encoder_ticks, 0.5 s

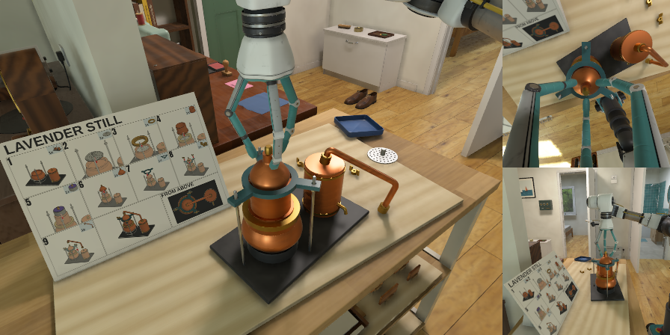R joints 113 25 -87 95 -75 99 41, 487 3 1020, 0 0 -100, -86 -50 0, 44, tips 0 -28 200, 24 14 199, -25 14 200. Torso joints 264. Base. Camera 145 322 1329, 63 -51 -58, -66 -75 -7
3329,2334,1058,3124,1196,3170,2511,44,0,-28,200,24,14,199,-25,14,200,264,0,0,2048

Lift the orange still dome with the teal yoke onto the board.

3325,2335,1056,3126,1192,3166,2511,40,0,-24,200,23,13,200,-22,12,200,264,0,0,2048
